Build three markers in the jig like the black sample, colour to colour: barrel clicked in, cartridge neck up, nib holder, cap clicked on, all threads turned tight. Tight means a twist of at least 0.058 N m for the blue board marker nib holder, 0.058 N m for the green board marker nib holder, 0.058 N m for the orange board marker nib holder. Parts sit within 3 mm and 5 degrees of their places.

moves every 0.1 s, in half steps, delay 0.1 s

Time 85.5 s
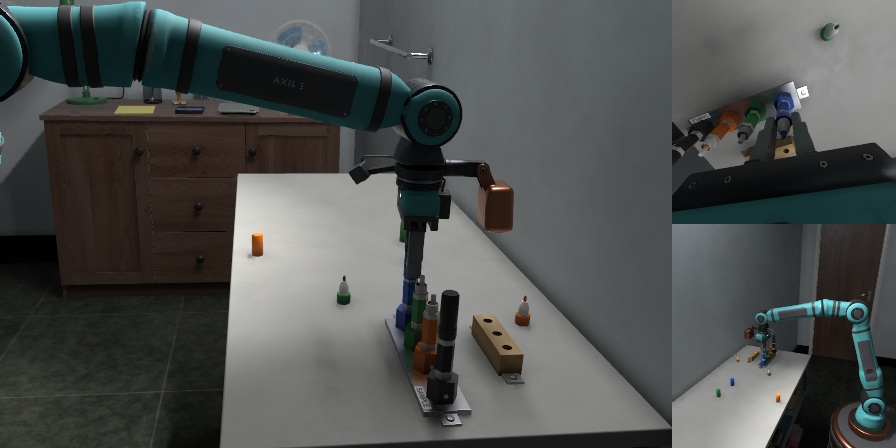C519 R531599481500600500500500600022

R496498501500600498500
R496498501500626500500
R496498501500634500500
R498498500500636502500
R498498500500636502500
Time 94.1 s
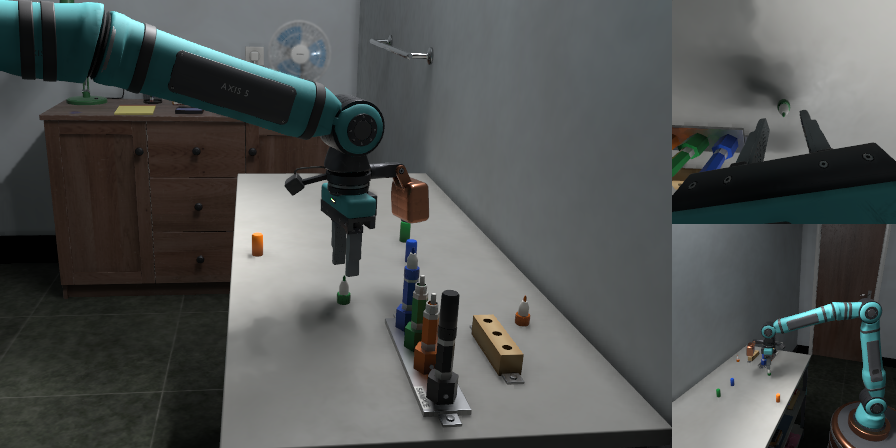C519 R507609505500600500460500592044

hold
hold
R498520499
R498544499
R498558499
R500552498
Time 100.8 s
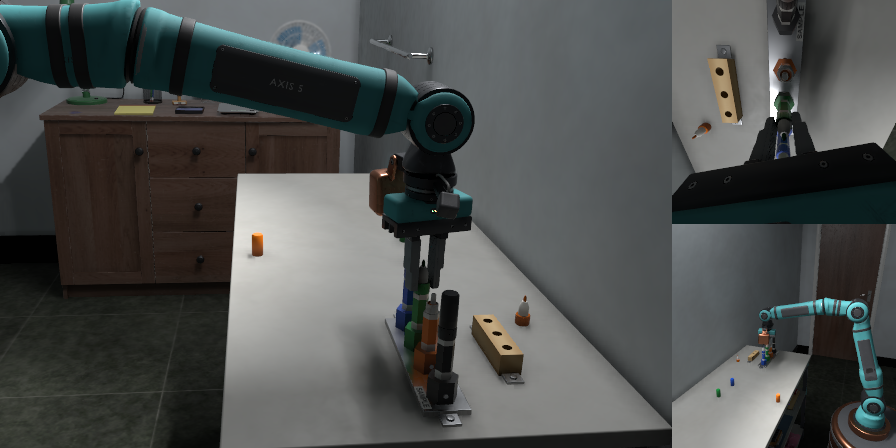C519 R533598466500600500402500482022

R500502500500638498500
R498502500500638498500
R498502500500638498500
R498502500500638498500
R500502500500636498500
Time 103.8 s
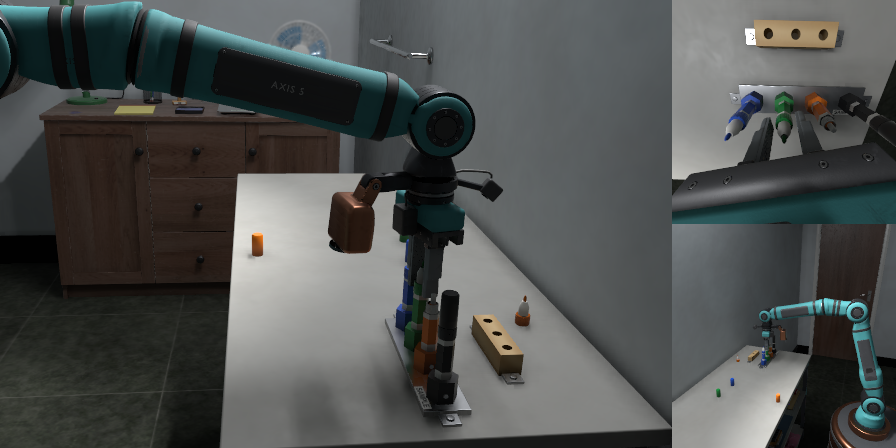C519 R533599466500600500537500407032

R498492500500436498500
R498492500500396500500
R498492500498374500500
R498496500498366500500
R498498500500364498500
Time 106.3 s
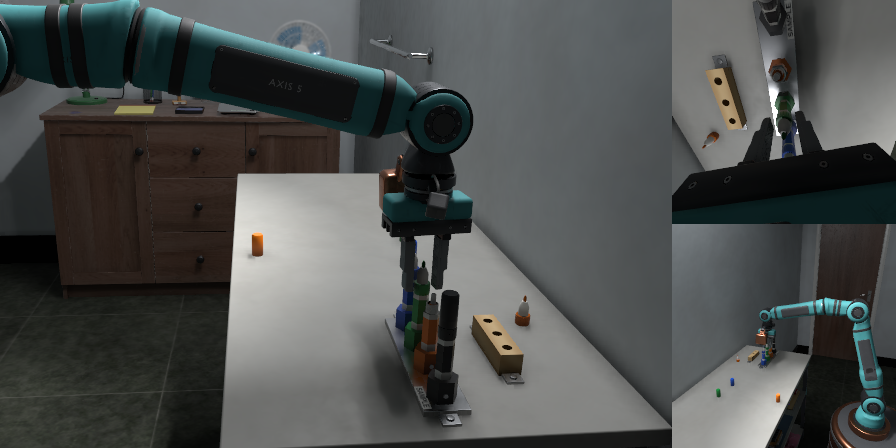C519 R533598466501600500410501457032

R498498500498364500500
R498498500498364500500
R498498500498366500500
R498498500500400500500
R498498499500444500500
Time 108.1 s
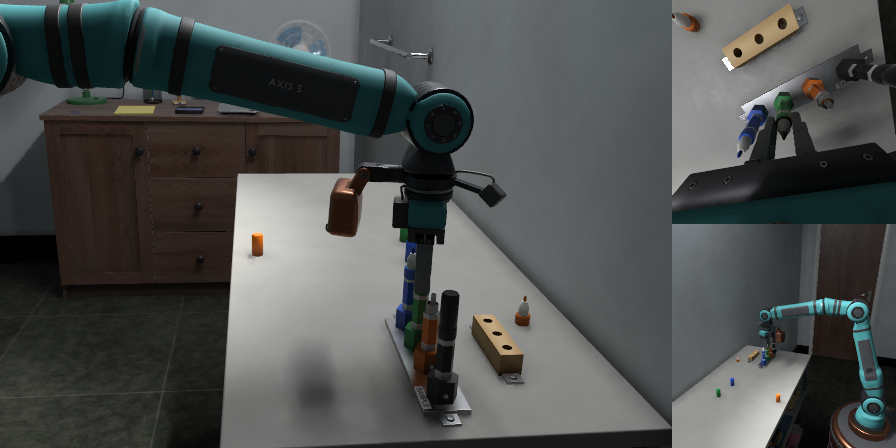C519 R533598466501600500482500402022

R498498500500632500500
R498498500500636500500
R498498500500636500500
R498498500500636500500
R498498500500636498500
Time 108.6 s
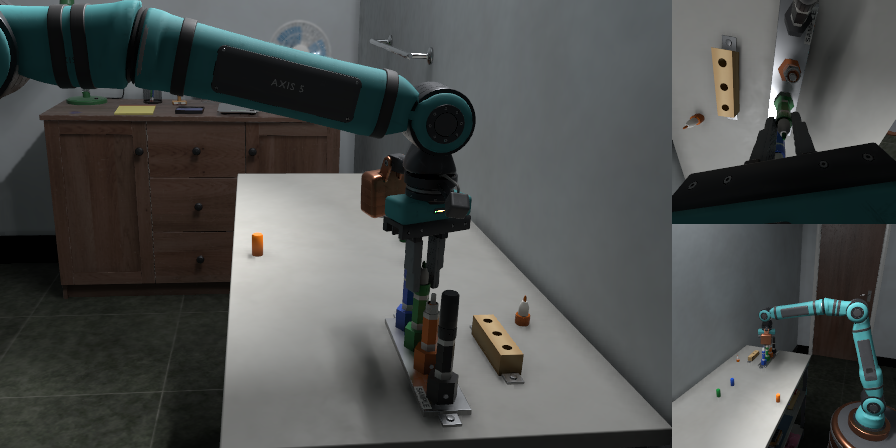C519 R533598466500600500408499460022

R498498500500636498500
R498498500500636498500
R498498500500636498500
R498498500500636498500
R498498500500636498500
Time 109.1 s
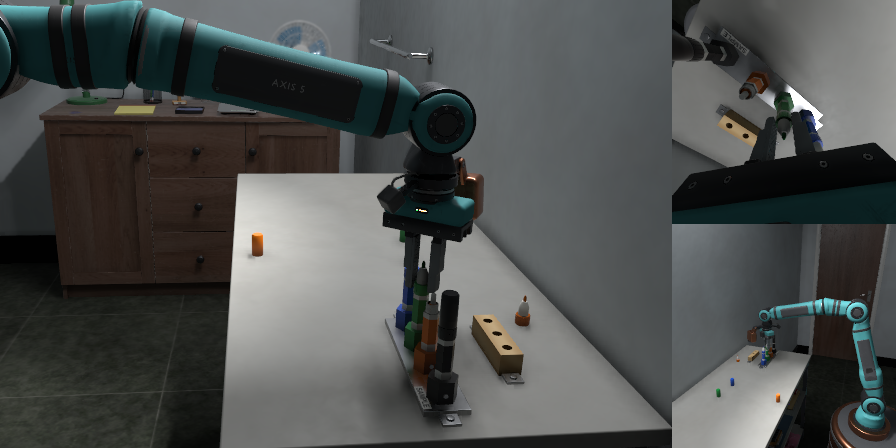C519 R533598466499600500418499557022

R498498500500636498500
R498498500500636498500
R498498500500636498500
R498498500500636498500
R498498500498636500500
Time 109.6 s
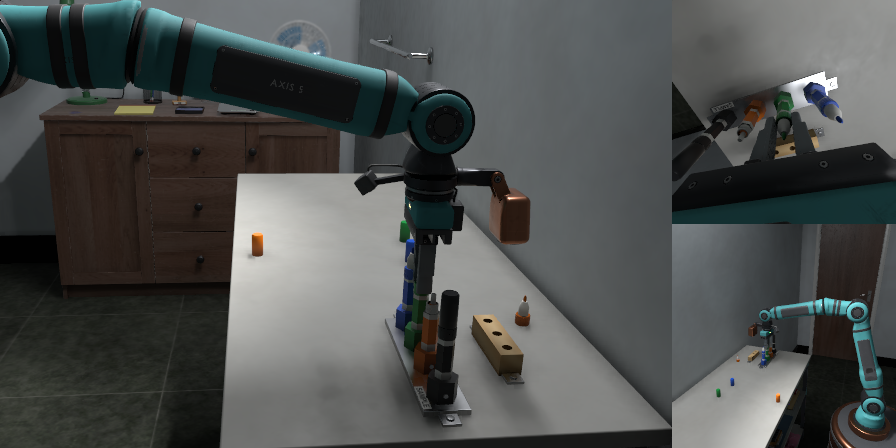C519 R533598466500600500505500600022

R498498500500636500500
R498498500500636500500
R498498500500636500500
R498498500500636500500
R498498500500636500500
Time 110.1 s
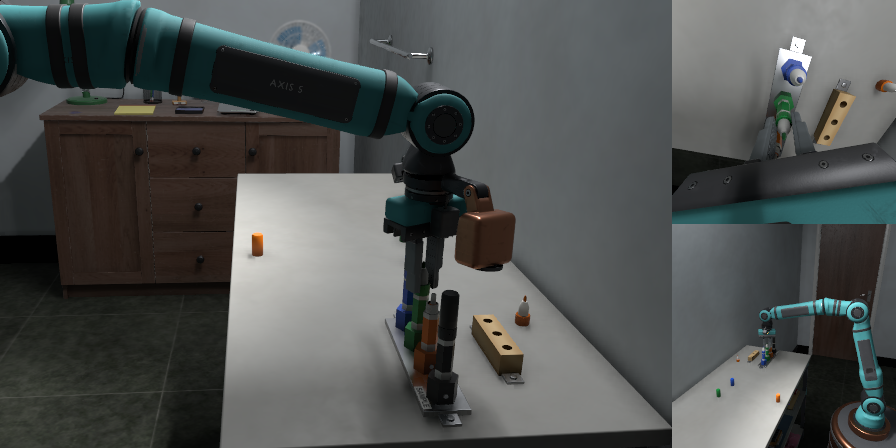C519 R533598466500600500588500548022

R498498500500636500500
R498498500500636500500
R498498500500636500500
R498498500500636500500
R498498500500636500500
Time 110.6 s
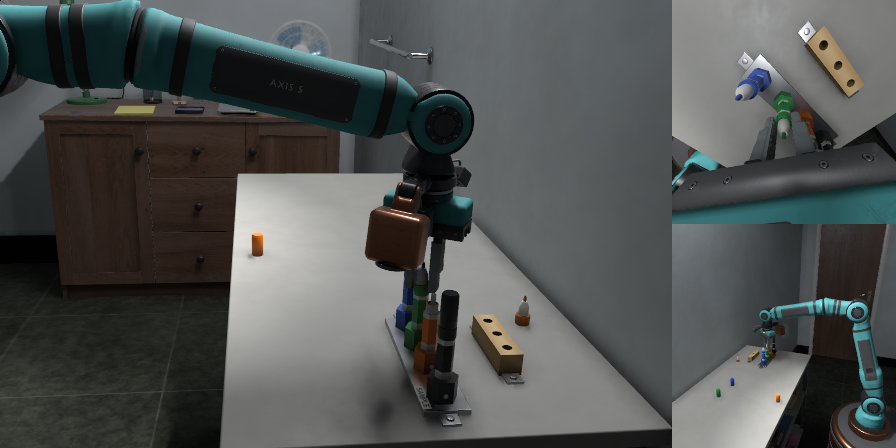C519 R533598466500600500587500450022

R498498500500622500500
R498498500500582500500
R500498500500540500500
hold
hold
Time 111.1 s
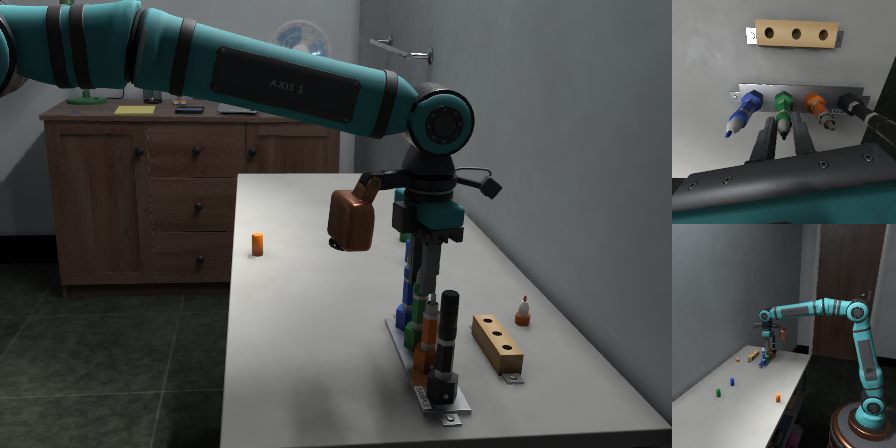C519 R533598466500600500538500407022

R498498500
R498498500500500498510
hold
R498498500500498500500
R498498500500468500500
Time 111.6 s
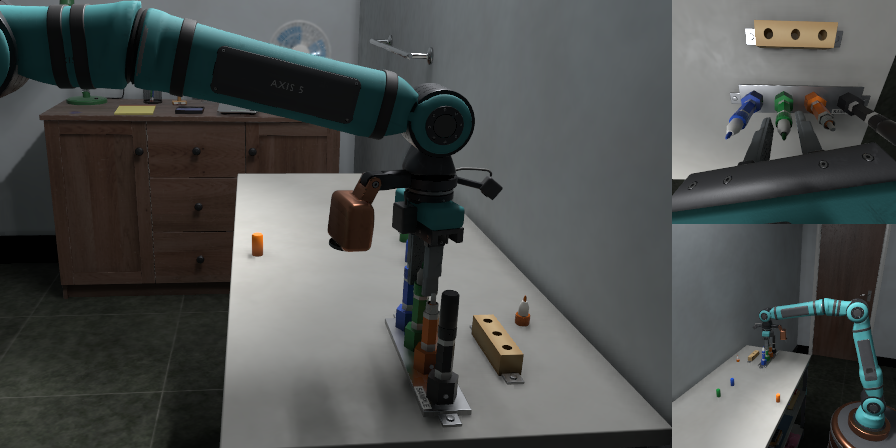C519 R533598466500600500537500407032

R498498500500424500500
R498496500500386500500
R498496500500370500500
R498496500500364500500
R498498500500364500500
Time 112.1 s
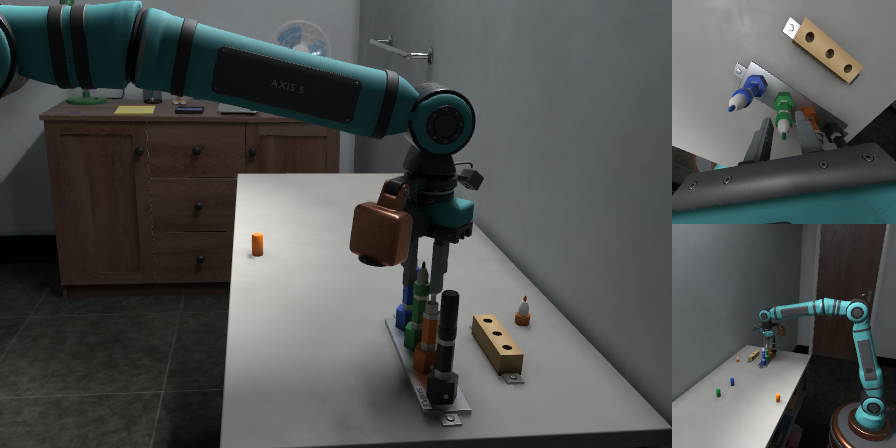C519 R533598466500600500586500449032

R498498500500364500500
R498498500500364500500
R498498500500364498500
R498496500500364498500
R498496500500364500500
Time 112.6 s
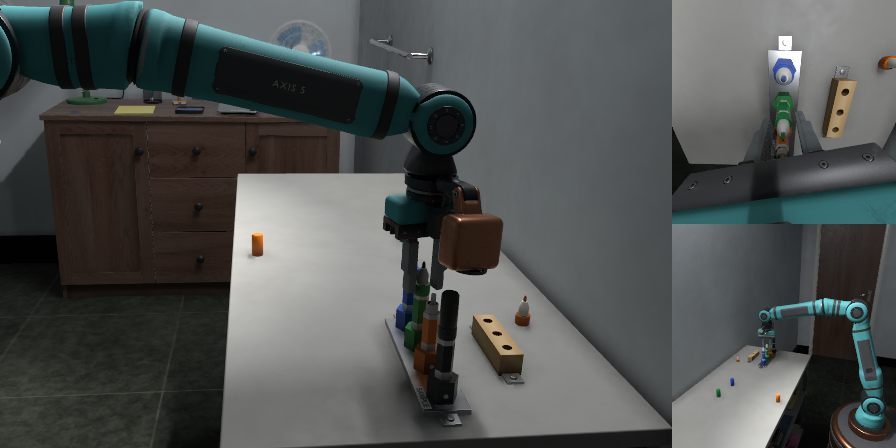C519 R533599466500600500588500547032

R498496500500364500500
R498498500500364500500
R498498500502364500500
R498498500502364500500
R498498499500364500500
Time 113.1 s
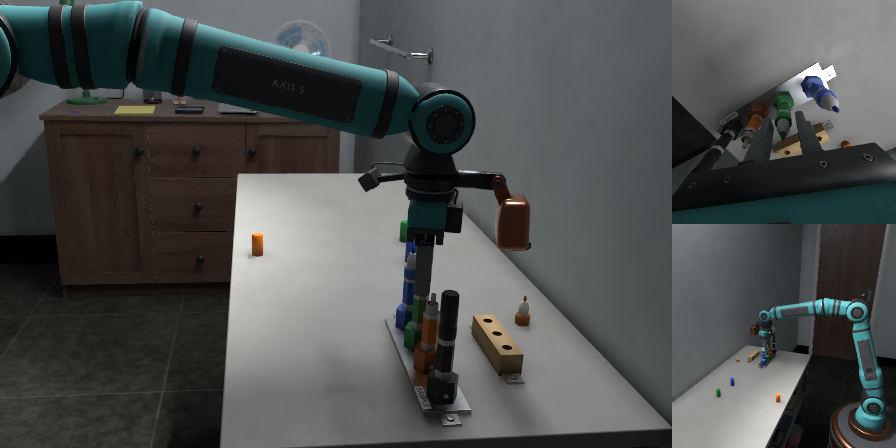C519 R533598466500600500507500600032

R498498499500364500500
R496496501500364500500
R498496500500364500500
R498498500500364500500
R498498500500364500500
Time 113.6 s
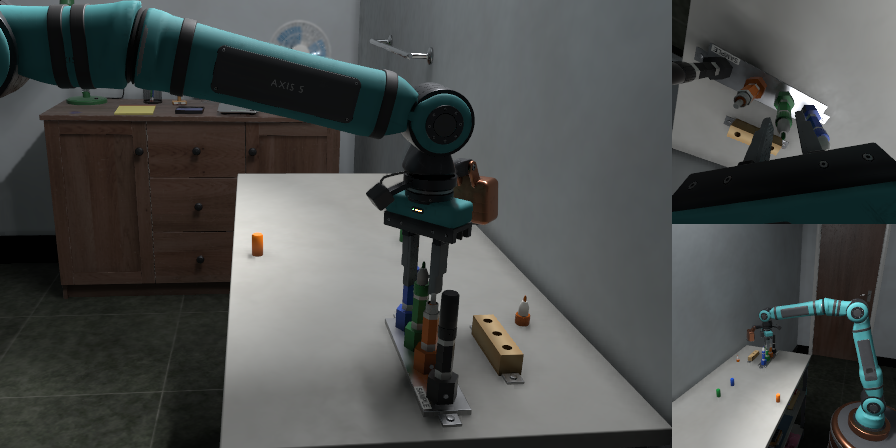C519 R533598466500600499419501558032

R498498500500364502500
R498496500500364502500
R498498500500364502500
R498498500500364500500
R498498500500364500500
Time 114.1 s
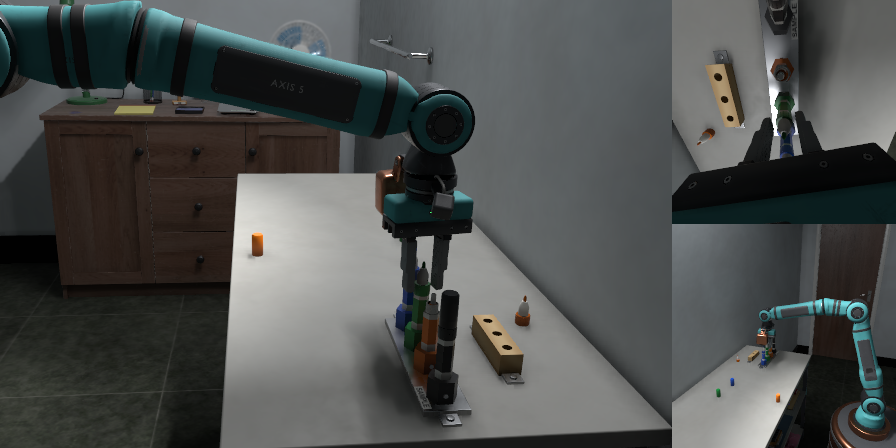C519 R533598466500600500408500461032

R498496500500364500500
R498496500500364500500
R498498500500374500500
R498498500500414500500
hold
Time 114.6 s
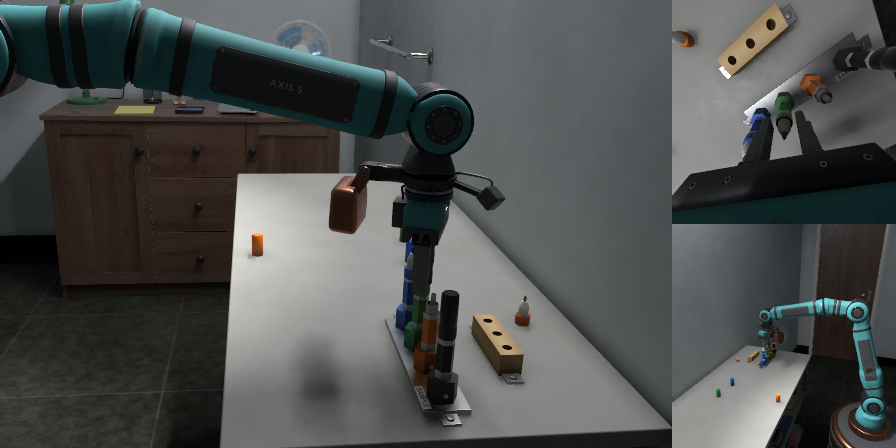C519 R533598466500600500482500402032

hold
R498498500498498500500
hold
hold
R498496499500500500484
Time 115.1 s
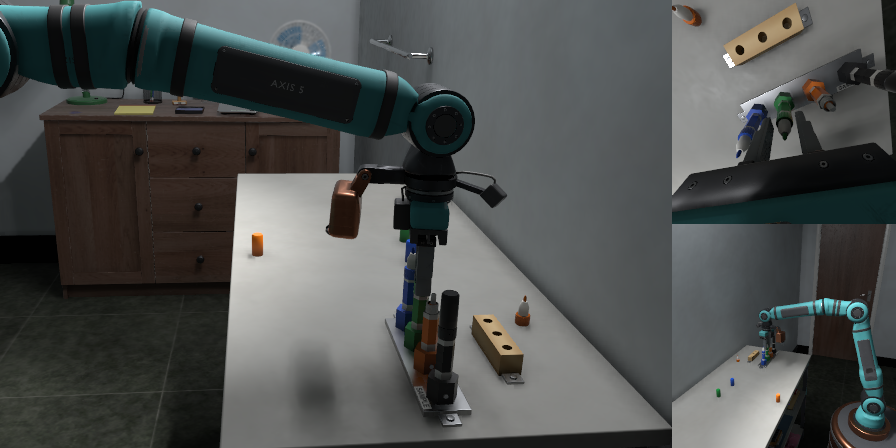C519 R533599466500600500493500400032

hold
hold
hold
hold
R498498500500528500494
R498498499500572500500
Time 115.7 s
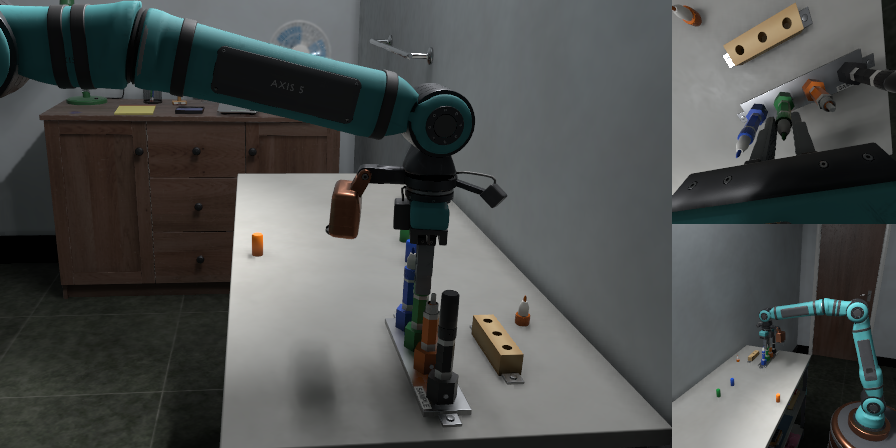C519 R533598466500600500492500400022

R498498499500610500500
R498498499500630500500
R498498499500634500500
R498498499500636500500
R498498499500636500500
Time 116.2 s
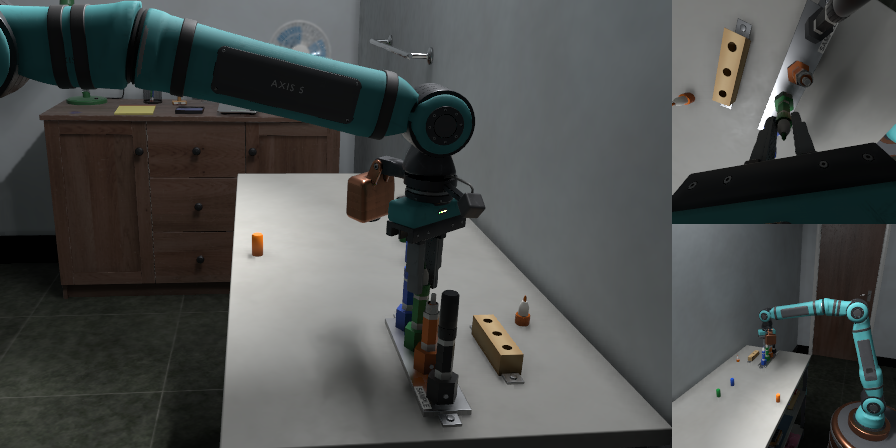C519 R533598466500600500415500447022

R498498500500636500500
R498498500500636500500
R498498500500636500500
R498498500500636498500
R498498500500636498500
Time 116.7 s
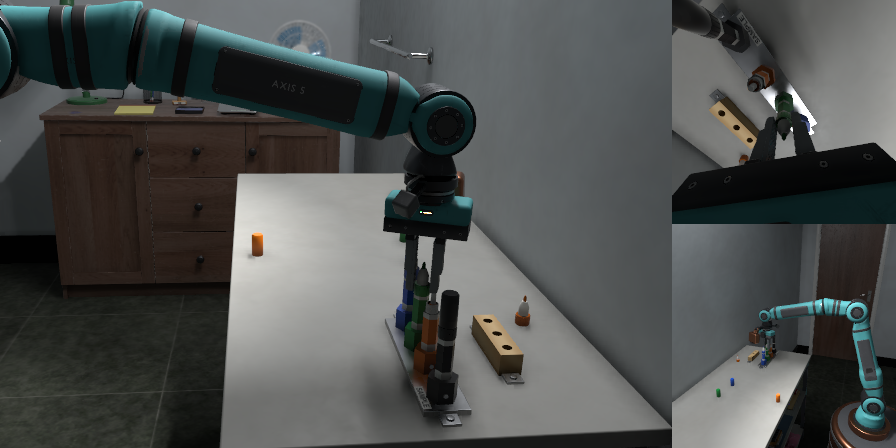C519 R533599466499600500410499545022

R498498500500636498500
R498498500500636498500
R498498500500636498500
R498498500500636498500
R498498500500636500500
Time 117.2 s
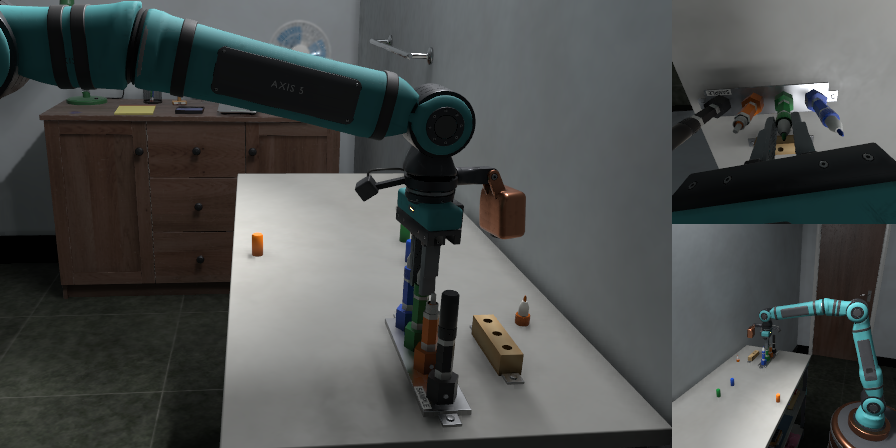C519 R533599466500600500481500598022

R498498500500636500500
R498498500500636500500
R498498500500636500500
R498498500500636500500
R498498500500636500500
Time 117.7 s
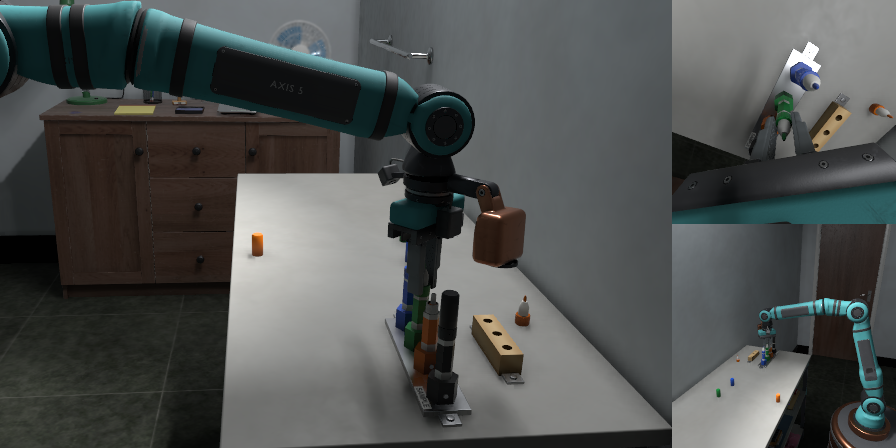C519 R533599466500600500573500568022

R498498500500638500500
R498498500500638500500
R498498500500636500500
R498498500500636500500
R498498500500636500500
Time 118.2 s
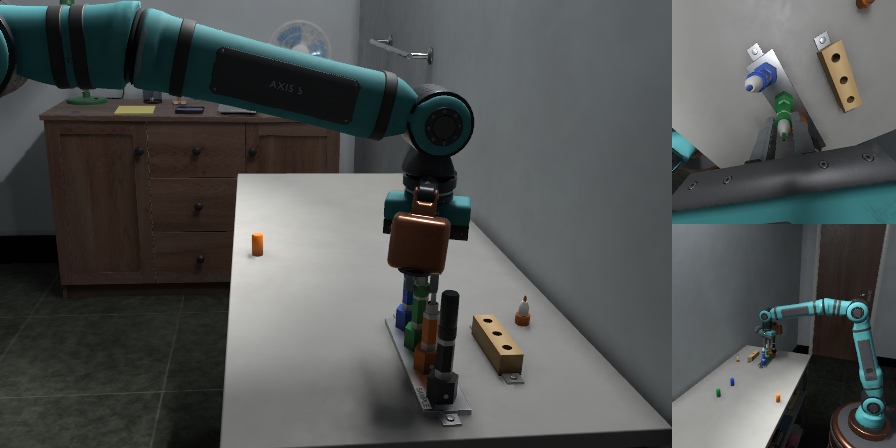C519 R533599466500600500596500473022

R498498500500636500500
R498498500500628500500
R498498500500592500500
hold
hold
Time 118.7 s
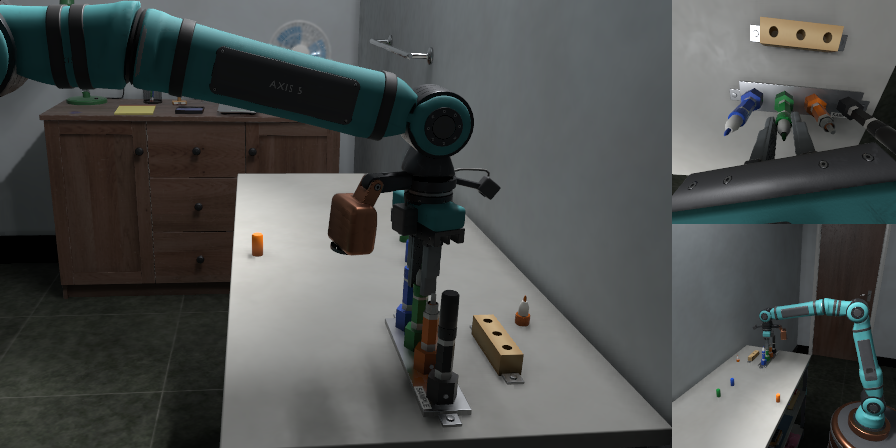C519 R533599466500600500540500408022

hold
hold
R500498500500500500510
hold
hold
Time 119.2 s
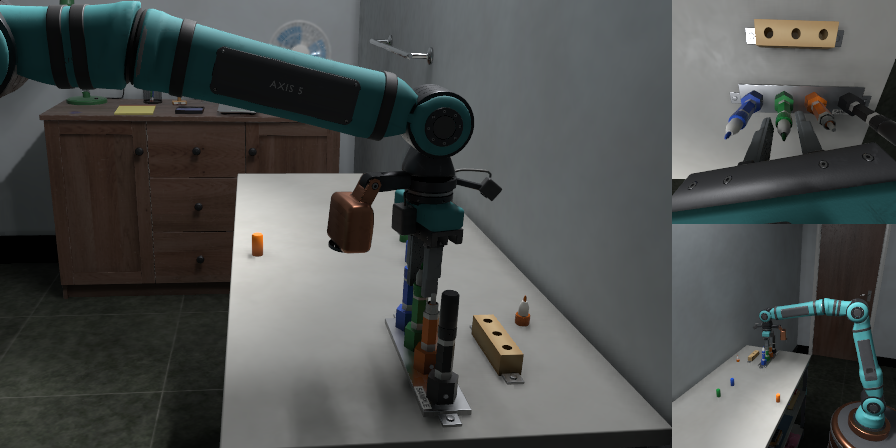C519 R533599466500600500537500407032

hold
R496496499500492500500
R498496500500456500500
R498496500500412500500
R498496500500380500500
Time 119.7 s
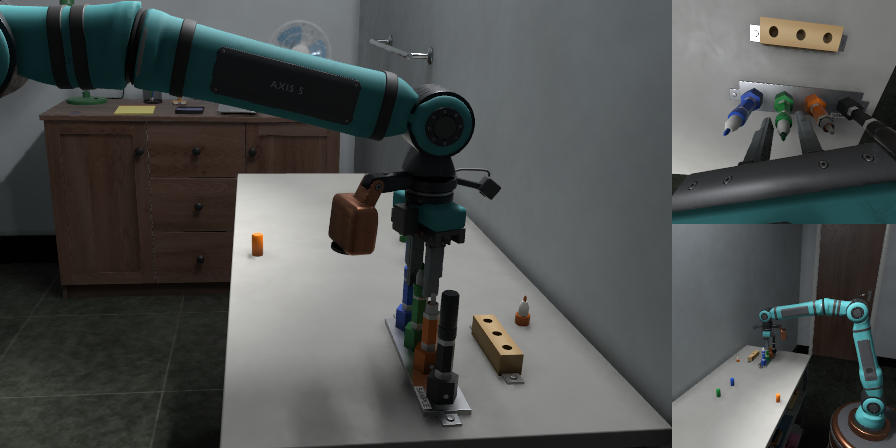C519 R533599466500600500550500413032

R498496500500366500500
R498496500500364498500
R498498500500364498500
R498498500500364498500
R498498500500364500500
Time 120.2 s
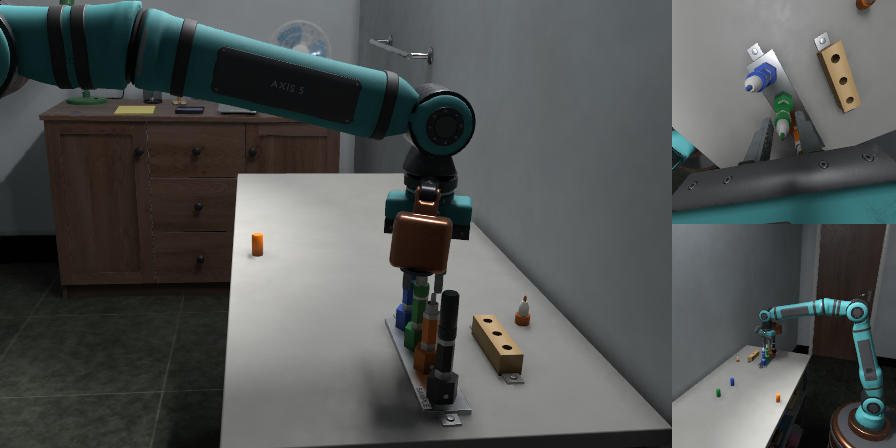C519 R533599466500600500600500493032

R498498500500364500500
R498498500500364500500
R496496501500364498500
R496496501500364498500
R496496501501366498500
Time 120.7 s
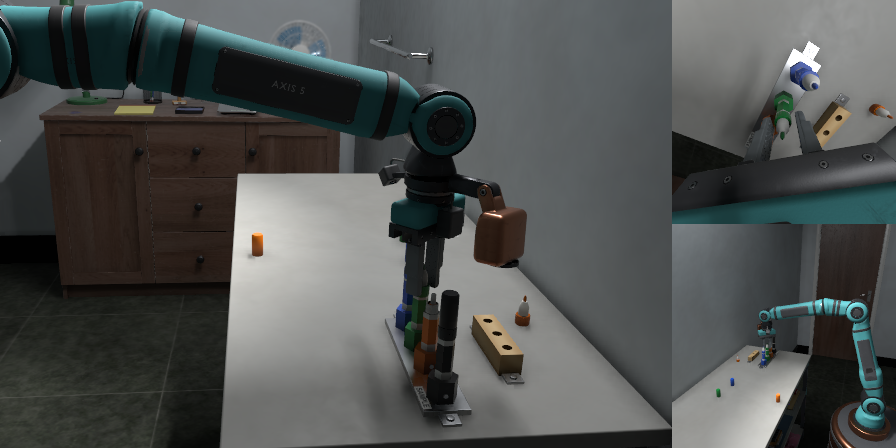C519 R533599466500600500558500582032

R498498500502400500500
R500498498500444500500
hold
hold
hold
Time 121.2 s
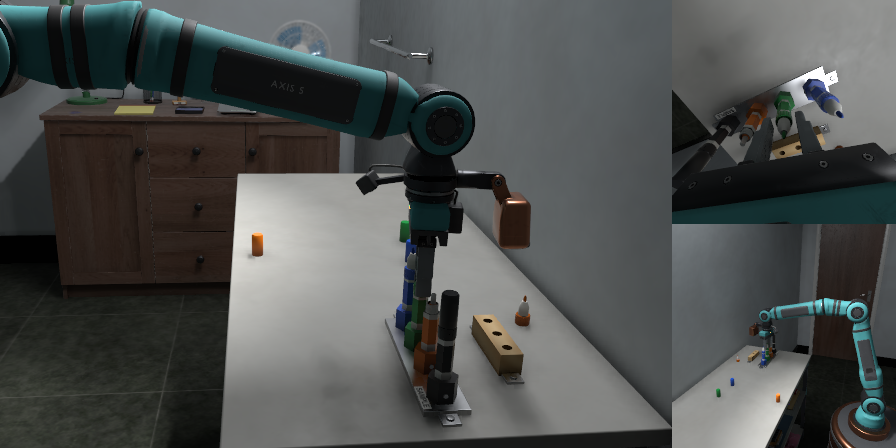C519 R533599466500600500506500600032

R498498500500502500484
hold
hold
hold
R496498501500502500500
R496498501500536500500
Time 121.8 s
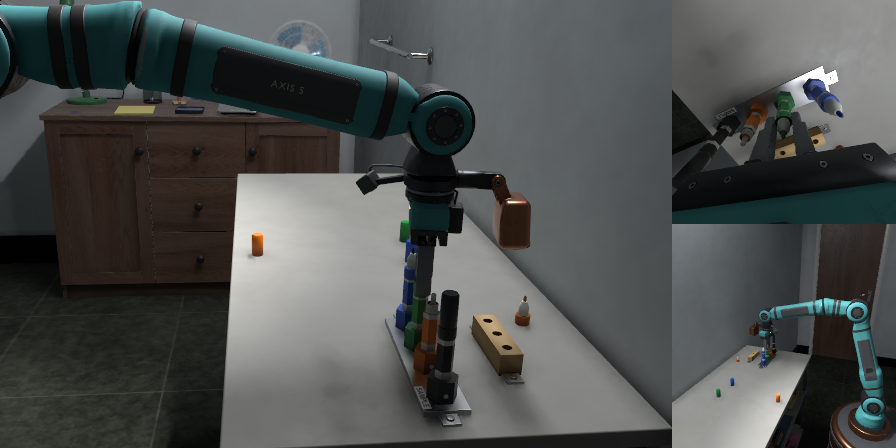C519 R533599466500600500507500600022

R497498503502580500500
R497498503502616500500
R497498503500632500500
R497498503500636500500
R497498503500638500500
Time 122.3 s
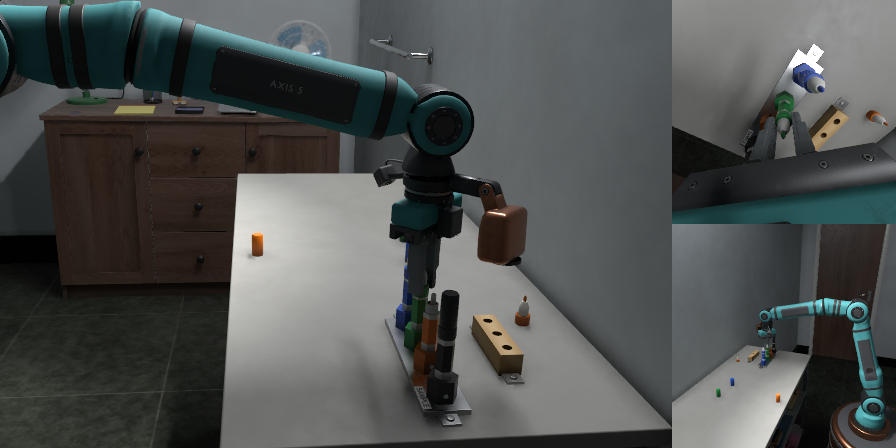C519 R533599466500600500568500574022

R498498500500638500500
R498498500500638500500
R498498500500638500500
R498498500500638500500
R498498500500638500500
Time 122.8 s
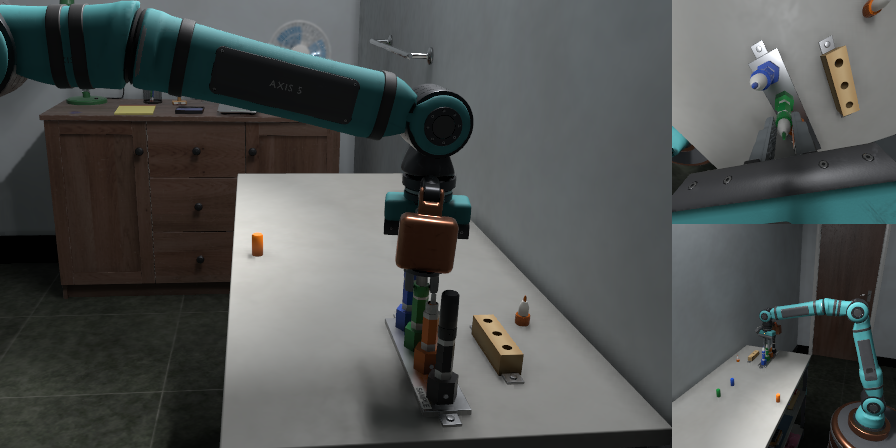C519 R533599466501600500598499481023

R498498500500638502500
R498498500500636502500
R498498500502610500500
R498498500500566500500
hold
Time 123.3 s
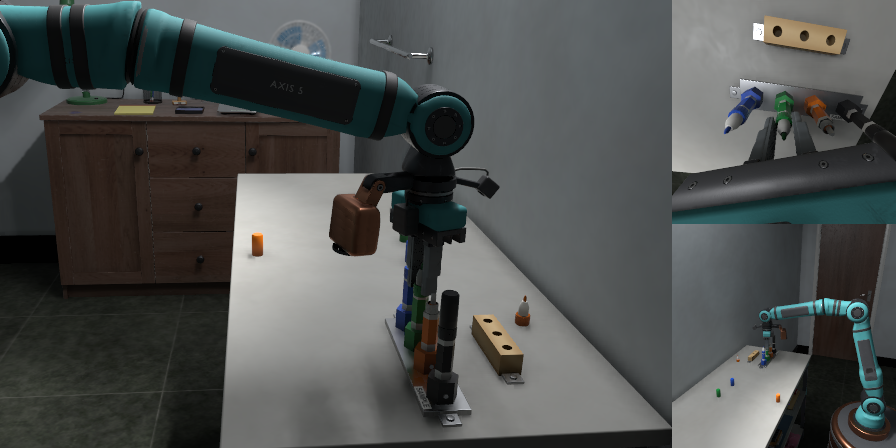C519 R533599466500600500540500408022

hold
hold
R498496500502500500510
hold
hold
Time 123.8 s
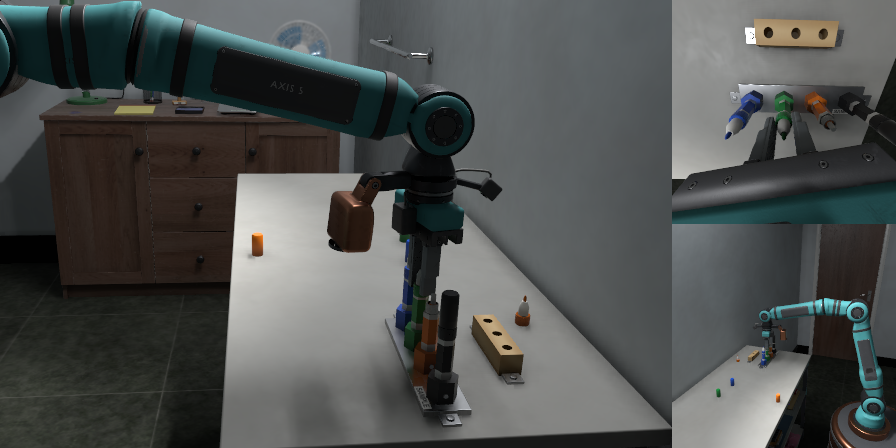C519 R533599466500600500537500407032

hold
hold
R498498500500472500500
R498498500500428498500
R498498500500390498500
R498498500500370498500
